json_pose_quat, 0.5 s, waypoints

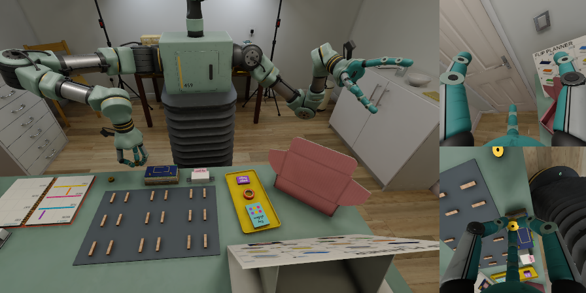R 343 -251 102, 0 0 -100, -64 77 0, 17, tips 0 -17 147, 15 9 146, -14 8 147. L 439 487 394, 98 17 -7, 17 -98 7, 142, tips 0 82 147, 71 -41 147, -71 -41 147. Base. Camera 914 -15 627, -76 10 -64, 12 99 1
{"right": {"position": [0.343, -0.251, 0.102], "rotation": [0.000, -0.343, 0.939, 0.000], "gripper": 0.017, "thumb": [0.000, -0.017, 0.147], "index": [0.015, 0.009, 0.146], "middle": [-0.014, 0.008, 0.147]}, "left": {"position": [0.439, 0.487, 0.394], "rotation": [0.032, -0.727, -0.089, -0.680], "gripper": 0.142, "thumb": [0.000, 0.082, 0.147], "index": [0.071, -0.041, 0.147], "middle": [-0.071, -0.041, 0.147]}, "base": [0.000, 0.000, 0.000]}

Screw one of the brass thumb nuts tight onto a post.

{"right": {"position": [0.351, -0.202, 0.102], "rotation": [0.001, -0.744, 0.669, 0.003], "gripper": 0.002, "thumb": [0.000, -0.007, 0.143], "index": [0.005, 0.003, 0.141], "middle": [-0.003, 0.001, 0.142]}, "left": {"position": [0.438, 0.487, 0.394]}}
